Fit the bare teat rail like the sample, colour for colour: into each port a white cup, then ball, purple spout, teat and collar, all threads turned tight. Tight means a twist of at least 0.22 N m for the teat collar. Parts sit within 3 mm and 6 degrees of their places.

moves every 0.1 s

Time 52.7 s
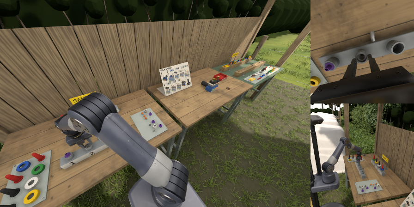C543 R392663328500600500584500555036e457558300

R509494506
R514493511
R519491515
R526491519
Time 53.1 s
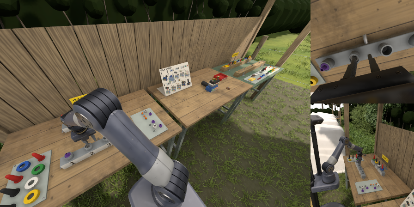C543 R399660333500600500584500555036e461555302

R532492523500501500500
R536494527
R540495530
R542498532
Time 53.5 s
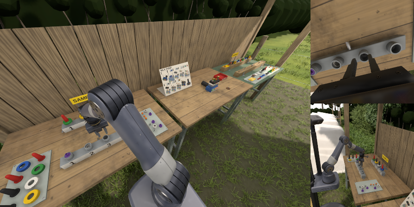C543 R415658346500600500584500554036e470550306

R542500532
R542501532
R542502532
R542504532
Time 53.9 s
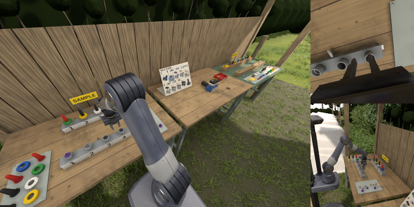C543 R433659360500600500584500554036e479548312

R542505531
R541507531
R541508531
R541508531
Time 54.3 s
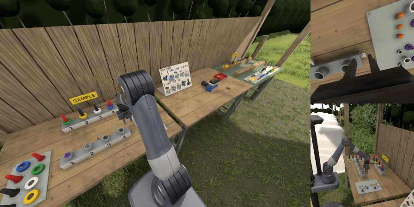C542 R450658374500600500584500554036e485544320

R541508531
R540509531
R539511529500501500500
R535511527
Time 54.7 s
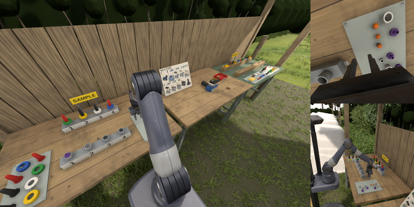C542 R467663388499600499585501553036e492548328

R531510523
R524508518
R519507514
R515505511
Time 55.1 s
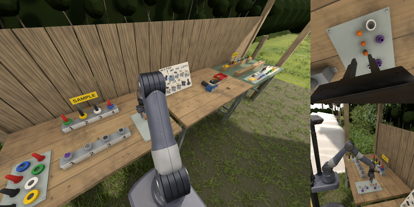C542 R477667396500600499585501553036e497552335

R510503506
R505501503
hold
hold
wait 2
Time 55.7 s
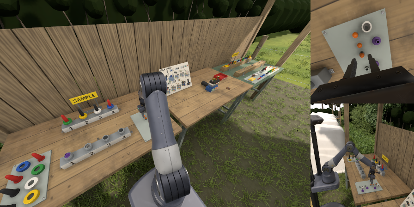C542 R479667397500600500585500553036e498553336

hold
R500500498
R499500498
hold
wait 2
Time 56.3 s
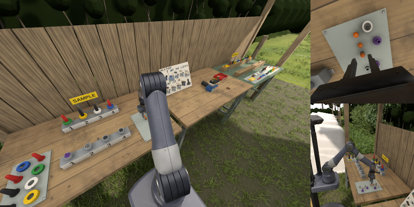C542 R479668397500600500585500553036e498553336

R501501499500500500493
R500504499
R500508500
R500511500
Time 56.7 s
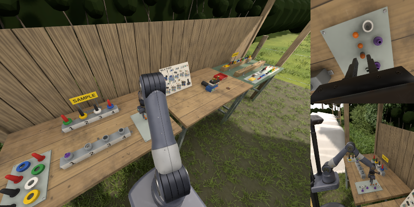C542 R479670397500600500585500553029e497554337

R500513499
R500513499
R500509499
R500505500
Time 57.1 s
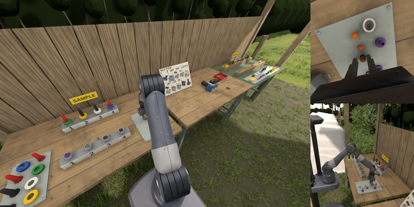C542 R478675397500600500585500553029e496557339

hold
R501500499
hold
hold
R500499499500500500483
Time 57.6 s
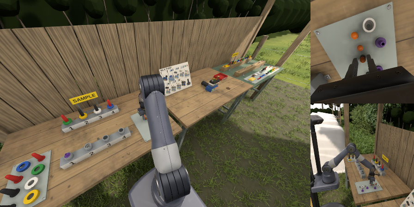C542 R478676397500600500585500553029e496557340

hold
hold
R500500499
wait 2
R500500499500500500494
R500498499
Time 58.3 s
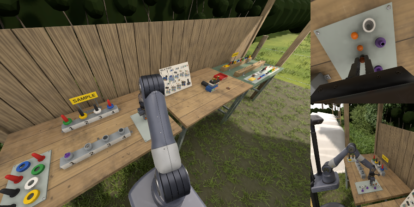C542 R478675397500600500585500553017e496557340

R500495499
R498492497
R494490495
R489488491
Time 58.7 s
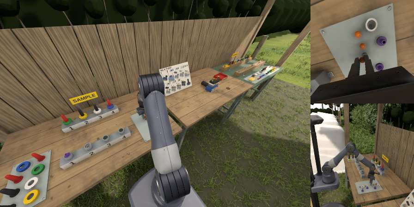C542 R476672395500600500585500553017e496555338

R485486487
R480483482
R475481479
R468481474
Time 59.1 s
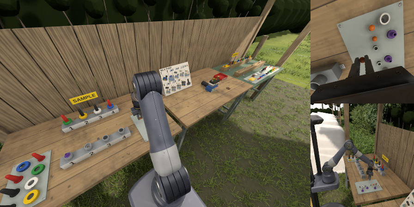C542 R466665387500600500585500553017e493550331

R464482471
R463484469500499500494
R462486469
R461488469
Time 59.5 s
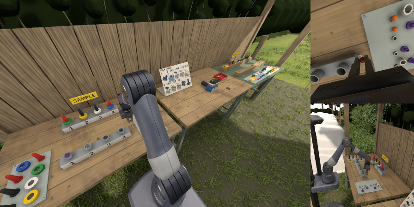C542 R449658374501600500584499554017e486545321

R461490469
R461491469
R460492468
R460494468
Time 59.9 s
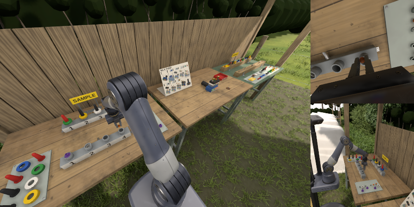C542 R432655360501600500584499554017e480544314

R460495467
R460497468
R460498468
R460499468
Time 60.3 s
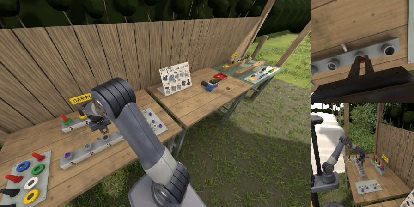C543 R414658345501600500584499554017e472550307

R461500468
R464502471
R467503473
R472505477
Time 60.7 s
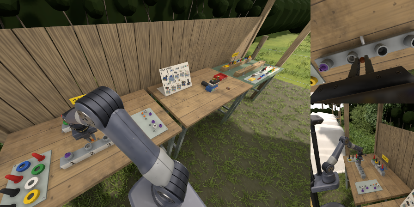C543 R398659333501600500584499554017e463554302

R478506482
R485507488
R491508492500499501500
R496508496
